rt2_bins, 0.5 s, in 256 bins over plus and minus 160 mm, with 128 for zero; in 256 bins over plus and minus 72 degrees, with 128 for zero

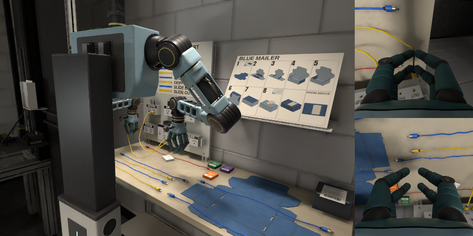R 315 -104 154, 0 0 -100, 18 98 0, 15, tips 19 -15 131, 19 16 131, -19 16 131, -19 -15 131. L 469 355 126, 10 21 -97, 16 96 22, 0, tips 19 8 131, 19 -7 130, -19 -7 130, -19 7 130. Base. Camera -543 -637 520, 83 52 -21, 54 -84 2

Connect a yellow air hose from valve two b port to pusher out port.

0 134 124 129 127 128 131 221 128 128 128 128 128 128 128 128 128 128 128 128 150 125 127 128 128 128 255 128 128 128 128 128 128 128 128 128 128 128 128 128 128 128
